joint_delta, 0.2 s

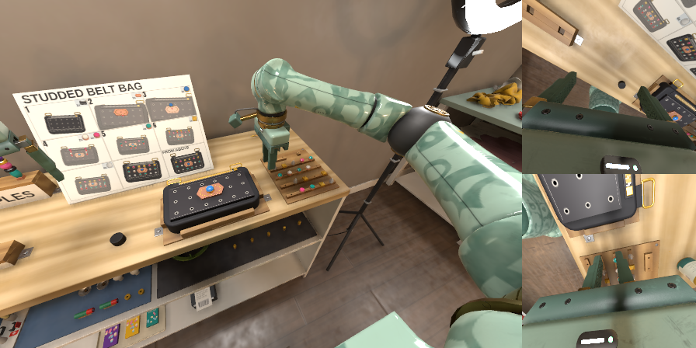R joints 95 38 -74 93 129 -125 8, 549 -200 940, 0 1 -100, 100 0 0, 24. L joints 104 47 -73 84 143 -139 112, 563 308 1021, 0 0 -100, 35 -94 0, 110. Torso joints 244. Base. Camera 184 -30 1281, 67 -27 -70, -37 -93 0

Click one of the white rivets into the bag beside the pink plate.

R478556520489488498431500 L500500500499500500500500
